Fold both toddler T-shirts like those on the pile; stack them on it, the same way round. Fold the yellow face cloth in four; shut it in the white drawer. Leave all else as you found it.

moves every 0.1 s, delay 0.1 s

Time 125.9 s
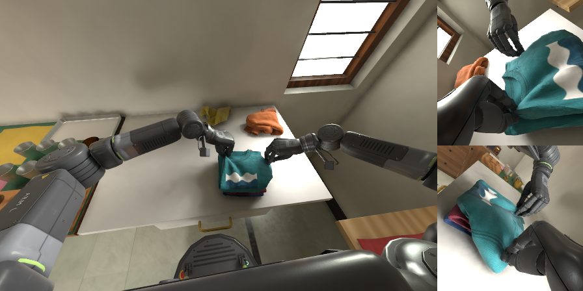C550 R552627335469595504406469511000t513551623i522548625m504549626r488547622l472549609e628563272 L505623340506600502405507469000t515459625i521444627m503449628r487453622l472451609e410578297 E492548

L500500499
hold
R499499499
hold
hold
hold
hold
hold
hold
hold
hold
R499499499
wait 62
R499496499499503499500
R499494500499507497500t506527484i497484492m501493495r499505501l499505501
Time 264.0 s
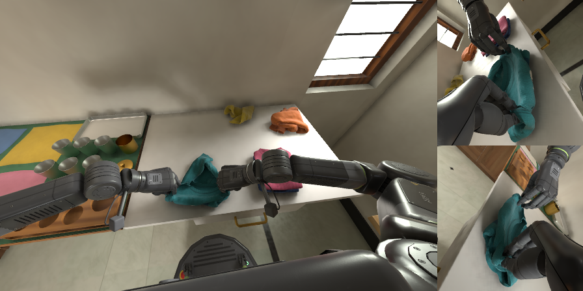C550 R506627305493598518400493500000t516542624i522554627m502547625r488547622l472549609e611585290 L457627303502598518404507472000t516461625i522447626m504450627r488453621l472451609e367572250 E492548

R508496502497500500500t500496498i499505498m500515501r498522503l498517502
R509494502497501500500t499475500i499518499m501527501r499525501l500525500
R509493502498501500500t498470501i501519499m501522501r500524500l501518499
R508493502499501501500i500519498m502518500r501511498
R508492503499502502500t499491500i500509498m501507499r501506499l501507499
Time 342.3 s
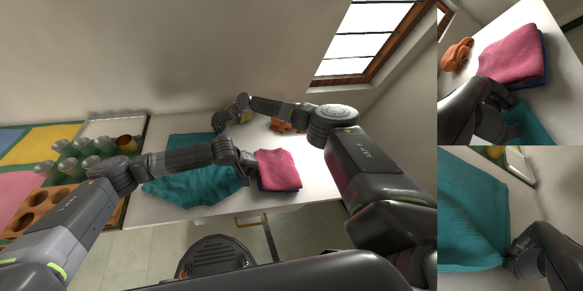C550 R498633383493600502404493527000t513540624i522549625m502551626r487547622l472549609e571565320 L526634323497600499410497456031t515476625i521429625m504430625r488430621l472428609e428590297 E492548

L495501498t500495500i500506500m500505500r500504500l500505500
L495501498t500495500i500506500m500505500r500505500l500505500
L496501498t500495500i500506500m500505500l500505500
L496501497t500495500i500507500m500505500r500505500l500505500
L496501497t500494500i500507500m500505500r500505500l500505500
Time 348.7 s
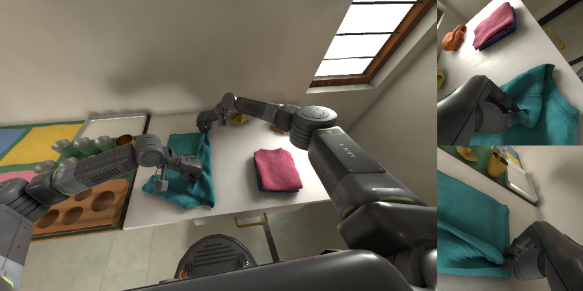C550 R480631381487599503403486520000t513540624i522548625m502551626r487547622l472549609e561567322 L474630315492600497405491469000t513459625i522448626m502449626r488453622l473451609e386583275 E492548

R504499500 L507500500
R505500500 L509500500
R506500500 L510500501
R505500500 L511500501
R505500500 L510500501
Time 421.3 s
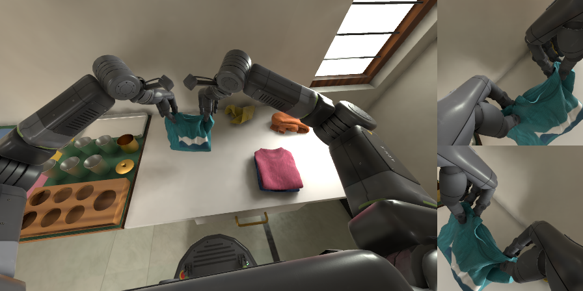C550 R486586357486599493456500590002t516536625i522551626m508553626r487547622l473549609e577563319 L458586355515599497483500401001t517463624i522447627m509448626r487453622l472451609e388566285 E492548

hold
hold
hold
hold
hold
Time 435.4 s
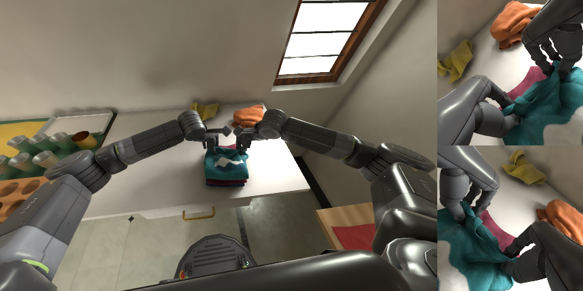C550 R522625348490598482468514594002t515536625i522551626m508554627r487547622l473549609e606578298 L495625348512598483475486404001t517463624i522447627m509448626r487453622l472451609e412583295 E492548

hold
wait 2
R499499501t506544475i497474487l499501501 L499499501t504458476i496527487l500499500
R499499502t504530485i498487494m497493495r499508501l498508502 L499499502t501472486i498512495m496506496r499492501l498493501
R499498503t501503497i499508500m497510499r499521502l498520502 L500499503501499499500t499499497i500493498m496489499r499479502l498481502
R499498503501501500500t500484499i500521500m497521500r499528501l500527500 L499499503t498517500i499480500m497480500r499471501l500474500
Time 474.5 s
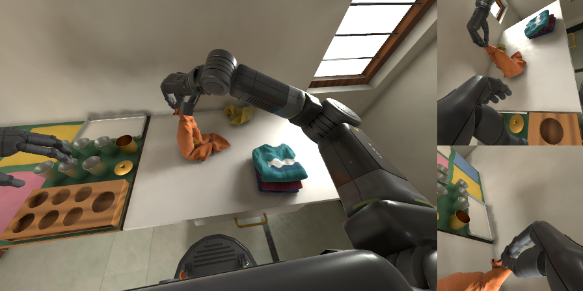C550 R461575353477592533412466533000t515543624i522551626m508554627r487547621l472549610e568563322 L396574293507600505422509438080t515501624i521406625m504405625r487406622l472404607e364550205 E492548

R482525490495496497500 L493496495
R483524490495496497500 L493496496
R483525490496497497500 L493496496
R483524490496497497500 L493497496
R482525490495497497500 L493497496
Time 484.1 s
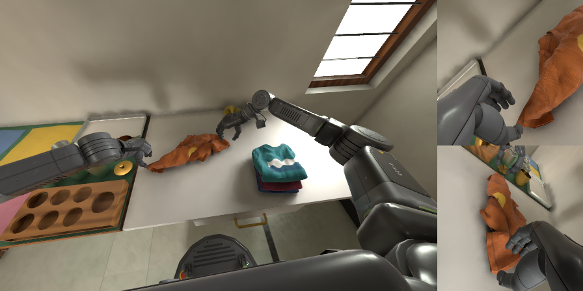C550 R509624365492600499400492501039t515520624i521574625m504574625r488574622l473576609e590575311 L427623334502600499512498401035t515478625i521429625m504428625r487427622l472425609e369565258 E492548

R496510503501493500500 L501511504497480498500
R497511502500494501500 L502513504497481499500e510507518
R499514501500494501500 L501514503498483499500
R500515500500495500500 L501515501499486499500
R500515499500497500500 L501515499499491499500
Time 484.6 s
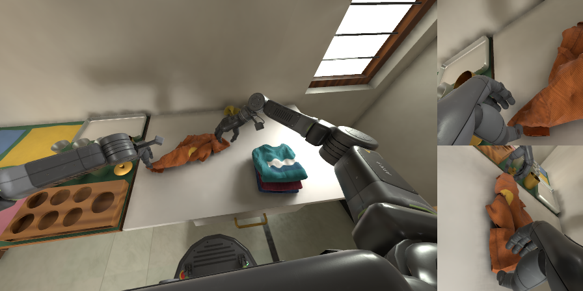C550 R508630366491600499401491490039t515520624i521574625m504574625r488574622l473576609e585578313 L427630336506600496541494409035t515478625i521429625m504428625r487427622l472425609e373569265 E492548

R500513499 L500513499
R501509499 L500509499
hold
hold
hold
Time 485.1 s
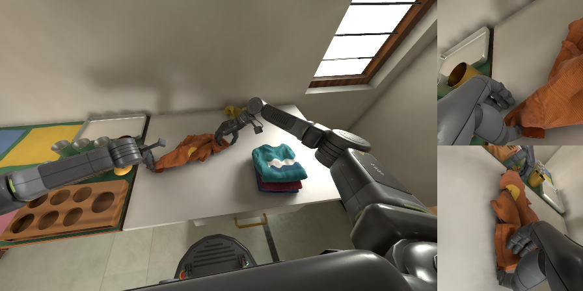C550 R508634366491600499401491489039t515520624i521574625m504574625r488574622l473576609e584580313 L427634336506600495544493411035t515478625i521429625m504428625r487427622l472425609e374571266 E492548

hold
L500500499
R500501499 L500501499
Rt499499500
Lm500499500
L500500499
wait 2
R499501499500500502500t499504500i500496500m500496500r500495500l500495500 L501500498499500500500t500494500i500503501m500504501r500505500l500505500
R497501499500500503500t500504500 L501500496498500499500
R496502498500500503500m500496500r500495500l500495500 L502500496497500499500i500504500r500505500l501505500
R496502498500500503500t500504500i500496500m500496500r500495500l500495500 L502501496497500498500t500495500i500507500m500505500r500506500l501505500
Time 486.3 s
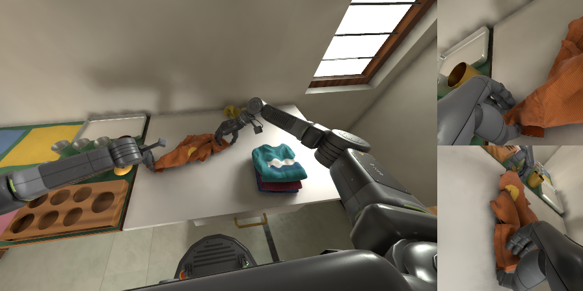C550 R507634366489599499401489489035t515521624i521570625m504570625r488570622l473572609e583580313 L427634336507600494544492411028t515474625i521430626m504432626r487431622l472429609e374571266 E492548

R497502498500500503500t500504500i500496500m500496500r500495500l500495500 L501501497497500498500t500495500m500506500r500505500l500505500
R497502498499500504500t500505500m500496500r500495500l500495500 L501501497497500498500t500495500i500506500r500506500l500505500
R497503498499500504500t500505500i500496500m500496500r500495500l500495500 L501501497496500499500t500495500i500507500m500505500r500506500l500505500
R497503498499500504500t500505500i500496500m500496500r500495500l500495500 L502501497496500499500t500495500i500507500m500506500r500506500l500506500
R497503498500500504500t500506500m500496500r500495500l500495500 L502501497496500498500t500495500i500506500r500506500l500506500
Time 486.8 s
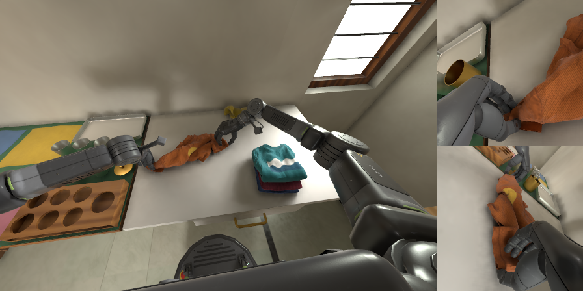C550 R506633366484599498402484489027t515523624i521565625m504565625r488563622l473565609e583582312 L428634335509599489544486411013t515467625i521439626m504439626r487440622l472436609e374571267 E492548

R497504498500500504500t500506500i500496500m500496500r500495500l500495500 L502501497496500498500t500495500i500507500m500506500r500506500l500506500
R498504498499500504500t500506500i500496500m500496500r500495500l500495500 L501501497496500498500t500495500i500507500m500506500r500506500l500506500
R498504498499500505500t500506500i500496500m500496500r500495500l500495500 L501501497497501498500t500494500i500507500m500506500r500506500l500506500
Rt500506500i500496500m500496500r500495500l500495500 Lt500493499i500508498m500506499r500506500l500506500
Rt500506500i500496500m500496500r500495500l500495500 L501501498499500499500t500492499m500507499r501505500l500506500
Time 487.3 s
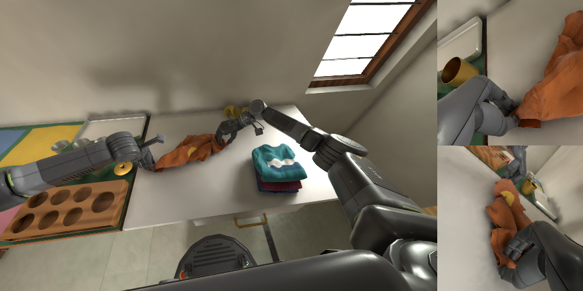C550 R505633366478598498403478490014t515530624i521559625m504559625r488555622l473557609e583584311 L428634334512598484543480412002t515464626i521447627m504447626r487449622l472446610e374571267 E492548

Rt500505500i500496500m500495500r500495500l500495500 L501501499499500500500t500487496i499508497m500504498
Rt500505500i500496500m500495500r500495500l500495500 Lt503469487i498516493m501508495
Rt500505500i500495500m500495500r500495500l500496500 Lt506454475i497524488m501512493
Rt500505500i500495500m500495500l500497500 Lt507450470i497526486m501514492
R499502499t500505500i500495500m500495500 Lt507451471
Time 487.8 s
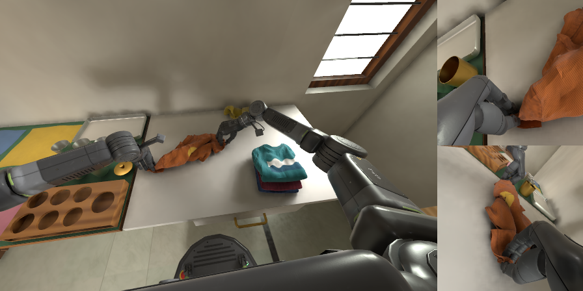C550 R504634366477597498403477490001t515537625i521554626m504552625r488548622l472550609e583584311 L428634334512598483543479412000t515463626i521450626m503449625r488453622l472451610e374571267 E492548

Rt500506500i500494499m500495500
Rt500507499i500494498 Lm500513493
Rt501512496i499492497m500496498
R500500499t503529487i498483493m501491495 L501497499501501501500
R500496499500501499500t506543476i497475488m502487492 L501493499502502502500
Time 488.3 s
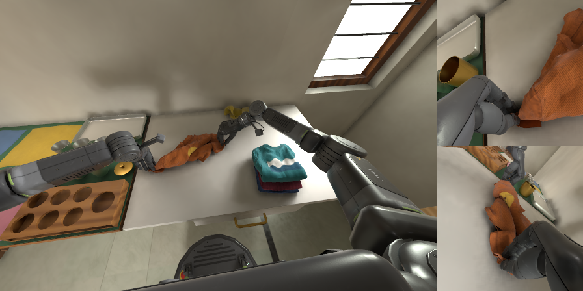C550 R504634366477597498403477490000t515538625i521552626m504549626r488547622l473549609e583584311 L428634334512598483543480412000t515462625i522449626m503451625r488453622l472451610e374571267 E492548

R500488499500501497500t507546472i497472486m502486492 L501486500504503503500
R501480500501502496500 L501480501505505505500
R503476499501503497500e509484502 L502477501506507506500
R504476500502505499500 L502477502506508507500
R505477500503506500500 L501476503505509507500
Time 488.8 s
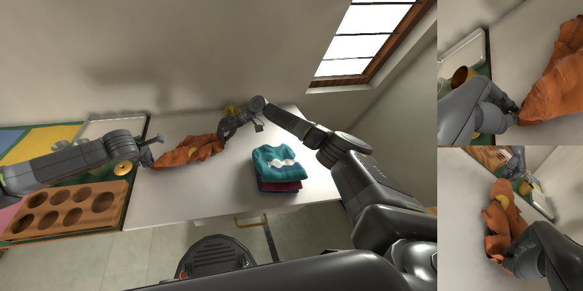C550 R505626366482598499402482493000t515542624i522551626m503548626r488547622l473549609e587578312 L429627334504599490537489408000t515461625i522448626m502451625r488453622l472451610e374568267 E492548

R506478500503507501500 L500477504504511507500e498487501
R508477501504507502500 L499477506505511508500
R509477501504507502500 L498478506505511508500t506454472
R509480501504506502500 L498481506504510507500
R507485500502505501500 L498485505503508505500
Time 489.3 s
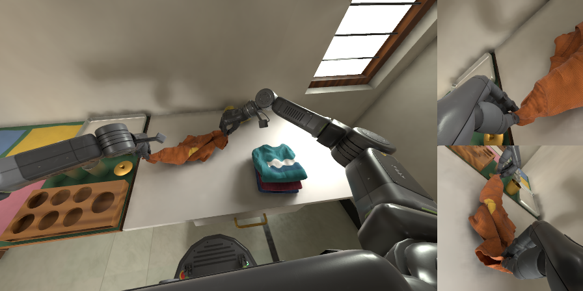C550 R508616367480598507402480503000t515542624i522551626m503548626r488547622l473549609e595575309 L427616337489599499520501402000t515461625i522448626m502451625r488453622l472451610e373563267 E492548

R505491500501503501500 L499491503502505503500
Li496529485
L500498500
R500499499
hold
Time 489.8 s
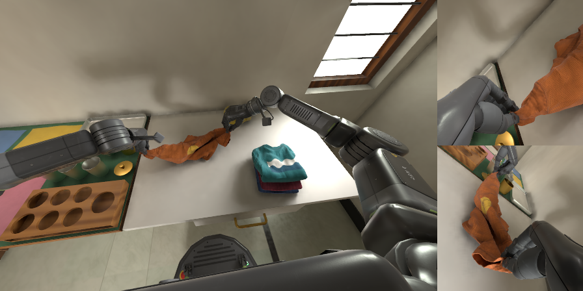C550 R510613367479597509403479506000t514543624i522551626m503548626r488547622l473549609e596574308 L427613339485599502514504401000t515461625i522448626m502451625r488453622l472451610e373562267 E492548

Rt507542474m503486492
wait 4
R500499499501500500500
hold
hold
hold
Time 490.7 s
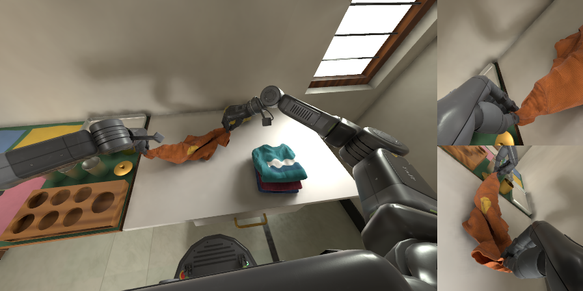C550 R510613368479597510403479506000t513545624i522550626m502550627r488547622l473549609e596574308 L427613339486599502515504401000t515461625i522448626m502451625r488453622l472451610e373562267 E492548

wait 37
R502491501501502501500 L500491502501502501500
R504483503502503502500 L499483505502504503500
R506472506503505503500 L499472509504506504500
R506466507504507504500e510486497 L499466512505508505500
R507461509505508505500 L498461514505509505500
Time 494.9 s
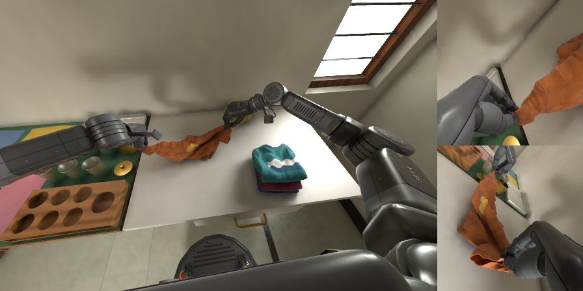C550 R511606369477596514404475511000t513545624i522550626m502550627r488547622l473549609e599571307 L426605342482598506508508401000t515461625i522448626m502451625r488453622l472451610e373558267 E492548

R506461509505508505500 L498460515505509506500
R506461510505508505500 L498461516506509506500e500484502
R505462510505508505500 L498462516506509505500e501483502
R504462510505508505500 L497463516506509505500
R504462510505508504500 L497463516506508504500
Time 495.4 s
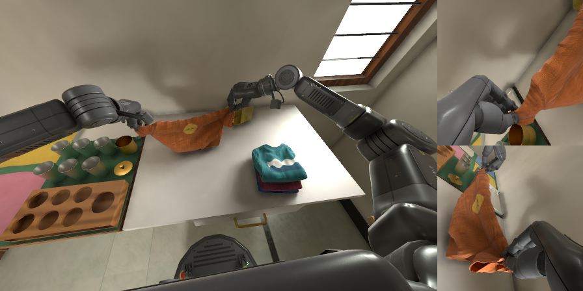C550 R514587375472592526408466521000t513545624i522550626m502550627r488547622l473549609e603564305 L425586351475595518492517402000t516460625i522447626m502451625r488453622l472451610e373551268 E492548

R503463511505508504500 L496463518506508504500
R503464512505508504500 L496463518506507503500
R502464512505508504500e500486502 L496464519506507503500
R502463512505508504500e499484503 L496464519506507504500
R502464512505508504500e498486503 L496463519506507504500
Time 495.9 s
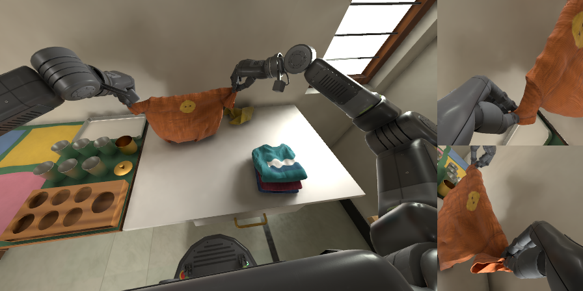C550 R515568382470588537415458530000t513545624i522551626m502550627r488547622l473549609e603558306 L423568361472591531478525406000t516460625i522447626m502451625r488453622l472451610e374546270 E492548

R502464512506508504500e497488503 L497463518506507503500
R501463511506508505500e497486503 L496464518507508503500
R501463510506509505500e497486503 L496464517508508502500
R501463510506509505500 L496463516508508502500
R501463510507510504500 L496462516508507501500e505489504
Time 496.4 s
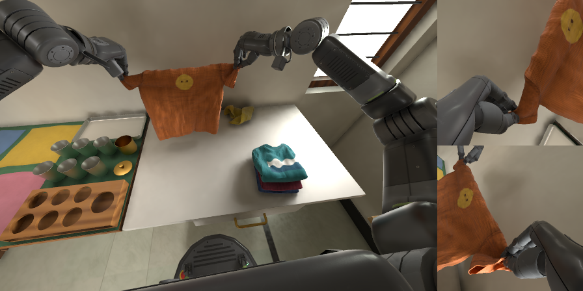C550 R515550388469581549423448537000t514545624i522551626m502550627r488547622l473549609e602551307 L421550370472585545464534413000t516460625i522447626m502451625r488453622l472451610e376541272 E492548

R502463510507510504500 L495462516508507501500e505488504
R501464508506510504500 L495464516507507501500
R501469506505508504500 L496470513506507501500
R500478505504506503500 L498478509505505501500
R501487503503504502500 L498487504
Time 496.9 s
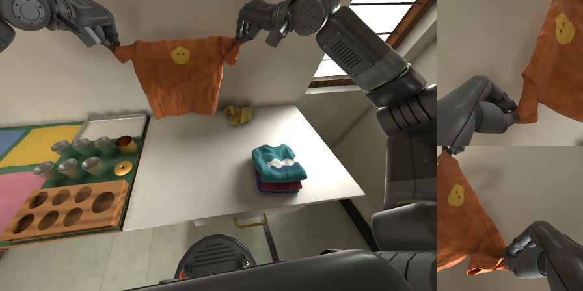C550 R516534394472574561433439543000t514545624i522551626m502550627r488547622l473549609e599546309 L419534379477579557454542422000t516460625i522447627m502451625r488453622l472451610e379537274 E492548

hold
hold
hold
hold
hold
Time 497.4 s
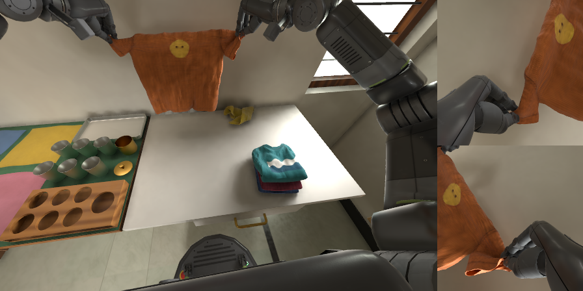C550 R516532394473573563435438543000t514545623i522551626m502550627r488547622l473549609e599546309 L419532380477578558453544423000t516460625i522447627m502451625r488453622l472451610e379537274 E492548

hold
hold
hold
hold
hold
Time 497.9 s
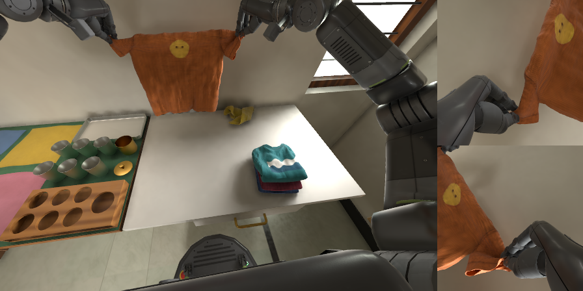C550 R516532394473573563435438543000t514545623i522551626m502550627r488547622l473549609e599546309 L419532380477578558453544423000t516460625i522447627m502451625r488453622l472451610e379537274 E492548

hold
hold
hold
hold
hold
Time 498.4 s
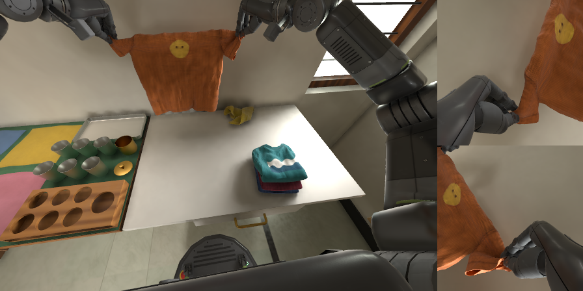C550 R516532394473573563435438543000t514545623i522551626m502550627r488547622l473549609e599546309 L419532380477578558453544423000t516460625i522447627m502451625r488453622l472451610e379537274 E492548

hold
hold
hold
R499501505 L500501506
R498504513 L499504513
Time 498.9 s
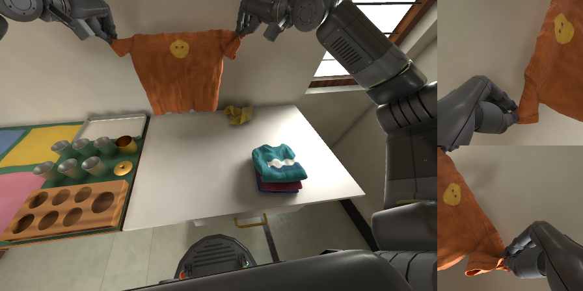C550 R516532395473573563435438543000t514545623i522551626m502550627r488547622l473549609e599546309 L419532380477578558453544423000t516460625i522447627m502451625r488453622l472451610e379537275 E492548

R496510522 L498510522
R496514527 L496513527
R495516527 L497516528
R496517524 L497517524
R497518518 L498519518
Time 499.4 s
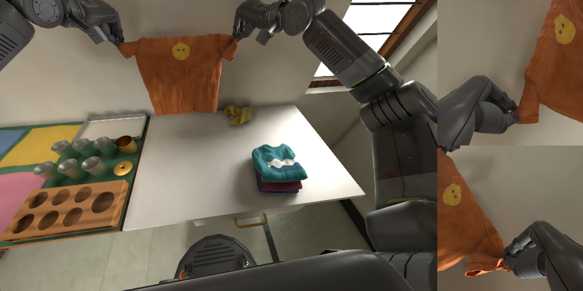C550 R514538406473573563435438544000t514545623i522551626m502550627r488547622l473549609e591549314 L418538392477578558453543423000t516460625i522447627m502451625r488453622l472451610e385540282 E492548

R498520514 L498520513
R499522510 L498523509e502508503
R499526508 L499526508
R500529506 L499529506
R500532505 L499532505
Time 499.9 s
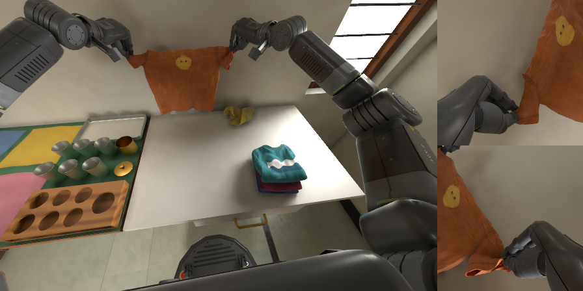C550 R512551413473573563435438543000t514545623i522551626m502550627r488547622l473549609e589555315 L417551399477578558453544423000t516460625i522447627m502451625r488453622l472451610e386546284 E492548

R500531503 L500530503
R500528500 L500528500
R501526494 L501525494
R502522489 L501523488
R503521482e515510492 L502521482
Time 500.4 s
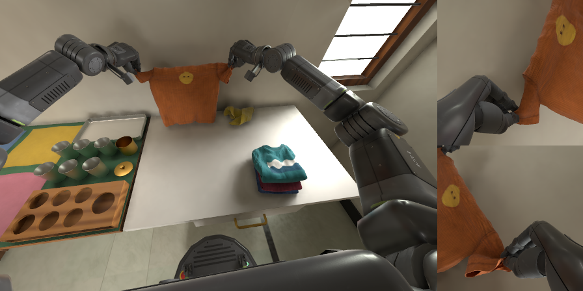C550 R513566414473573563435438544000t514545623i522551626m502550627r488547622l473549609e591563313 L417566399477578558453544423000t516460625i522447627m502451625r488453622l472451610e384553282 E492548

R503519476 L504520477e487510486
R505520472 L504519472
R505518470 L504518470
R505520470 L504520470
R503520472499500499500 L504520472
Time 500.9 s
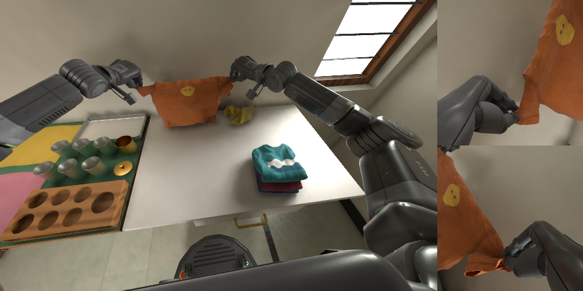C550 R514576401473572563435438543000t514545623i522551626m502550627r488547622l473549609e600570306 L418576387477578559453544423000t516460625i522447627m502451625r488453622l472451610e376558273 E492548

R503520475498499498500 L504520475499501500500
R503519477498498498500 L503520477498502500500
R504520477498498498500 L503520477497502499500
R503520477497498497500 L503520476497502499500
R503520477497498497500 L504520476497502500500
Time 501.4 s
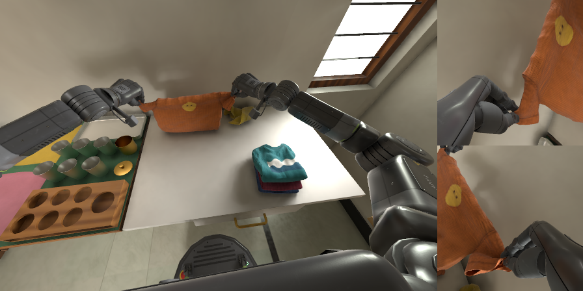C550 R516586390474575561432441544000t514545623i522551626m502550627r488547622l473549609e606574300 L420586375479579557452542423000t516460625i522447627m502451625r488453622l472451610e372563265 E492548

R503520477497498497500 L503520477498502500500
R504520477498498497500 L503520477498502500500
R504519477498498497500 L503520477497502499500
R504519477497498498500 L503519476497502500500
R503519477497498498500 L503520476497502500500e494502485
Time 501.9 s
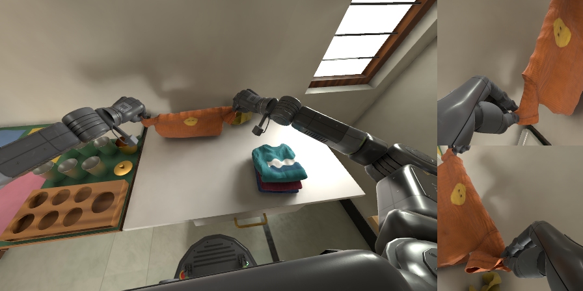C550 R518597378476579557428446544000t514545623i522551626m502550627r488547622l473549609e611577294 L422597364481582554450539423000t516460625i522447627m502451625r488453622l472451610e369566258 E492548

R503520476497498497500 L503520476498502500500e495501486
R503520476498498497500 L503519477498502499500
R503519476498498497500 L503519477497502499500
R504519477497498497500 L503519476497502500500
R504519477497498497500 L504520476497502500500
